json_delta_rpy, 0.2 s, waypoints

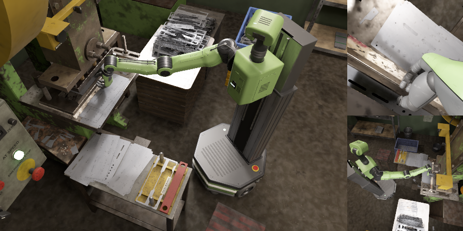R 675 -556 817, 55 -71 -44, -27 35 -90, 17, tips 14 29 125, 21 61 125, 4 62 125, -12 62 122. Base. Camera 852 659 1978, -30 -53 -79, -88 48 1

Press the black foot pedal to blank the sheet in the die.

{"arm": {"position": {"x": -1.7, "y": 3.1, "z": 2.7}, "rotation": {"roll": 0.0, "pitch": -0.2, "yaw": -0.3}, "grip": 0.16, "thumb": {"thumb_x": 0.5, "thumb_y": 2.3, "thumb_z": -0.1}, "middle": {"middle_x": -0.5, "middle_y": 0.4, "middle_z": 0.4}, "ring": {"ring_x": 0.0, "ring_y": 0.3, "ring_z": 0.0}}, "base": {"forward": -0.1, "left": 0.0, "turn_left": 0.0}}
